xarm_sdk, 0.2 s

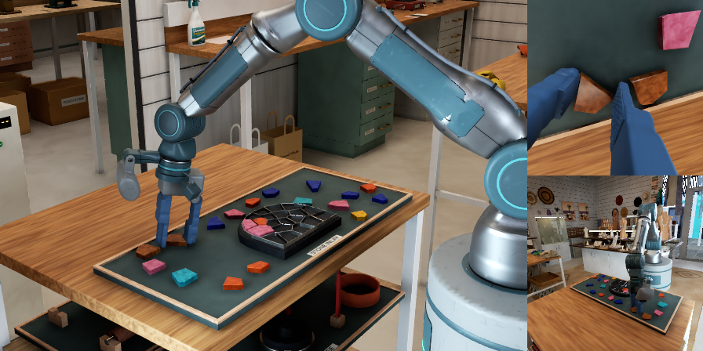R 704 -45 910, 15 10 -98, 76 62 18, 40. Base. Camera 134 1070 1516, 29 -89 -35, -95 -30 -1
arm.set_servo_cartesian([704.4, -45.0, 910.4, 169.8, 1.0, 129.1])
arm.set_gripper_position(381)
base.move(0.0, 0.0, 0.0)

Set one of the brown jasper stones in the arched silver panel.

arm.set_servo_cartesian([702.4, -46.3, 932.5, 169.8, 0.9, 128.7])
arm.set_gripper_position(284)
